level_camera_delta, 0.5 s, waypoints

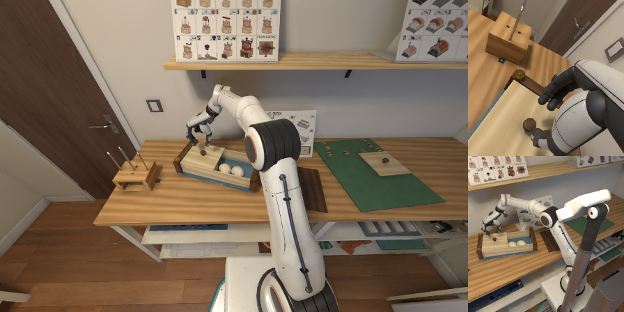R -178 537 660, 1 100 -2, -96 2 28, 48, tips 21 32 176, 34 101 178, 9 101 178, -14 57 94, -30 56 85. Base. Head 0 44. Camera 1615, 0 70 72, 100 0 0

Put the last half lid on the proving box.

R501500500500500500501t500500500i500501500m500500500r500500500l501500500 B501413499
